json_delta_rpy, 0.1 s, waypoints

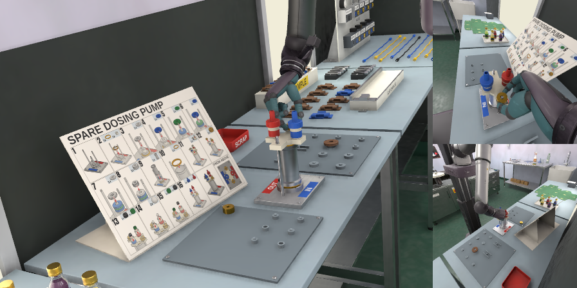R 490 -47 965, -37 28 -88, 60 80 0, 13, tips 15 27 124, 15 65 125, 7 44 71, -10 40 64, -22 39 58. Base. Camera -13 1119 1369, 50 -80 -32, -86 -49 -13

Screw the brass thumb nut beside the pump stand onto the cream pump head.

{"arm": {"rotation": {"roll": 0.0, "pitch": 0.1, "yaw": -27.0}, "grip": 0.00, "thumb": {"thumb_x": 1.3, "thumb_y": 12.9, "thumb_z": -3.0}, "index": {"index_x": 2.1, "index_y": -12.5, "index_z": -3.6}, "middle": {"middle_x": 0.0, "middle_y": -0.1, "middle_z": -3.9}, "ring": {"ring_x": 0.0, "ring_y": 0.0, "ring_z": -2.8}, "little": {"little_x": 1.3, "little_y": 0.5, "little_z": -2.7}}, "base": {"forward": 0.0, "left": -0.1, "turn_left": 0.0}}
